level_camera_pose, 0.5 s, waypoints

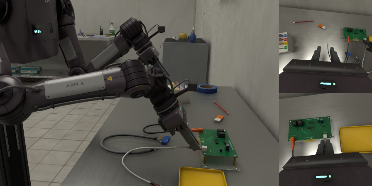R 151 331 637, 58 81 -8, -14 0 -99, 9. L 96 201 923, 60 79 -9, -14 0 -99, 32. Camera 1201, 0 28 96, 100 0 0
R538583409558581492486500401009 L524550481560579491486500401032

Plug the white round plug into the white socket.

R541583409558581492486500401000
